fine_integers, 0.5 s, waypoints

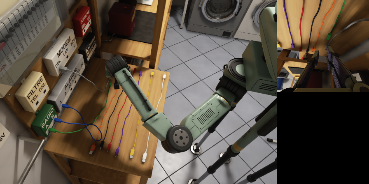R 772 -32 97, 21 -53 -82, 93 38 0, 23. Base. Camera 540 638 873, 9 -60 -79, -97 -22 6
77213,-3198,9685,14528,21557,-4567,2303,0,0,0

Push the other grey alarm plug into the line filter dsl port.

81579,-7030,5547,16301,20407,-5190,2303,10,1,-1
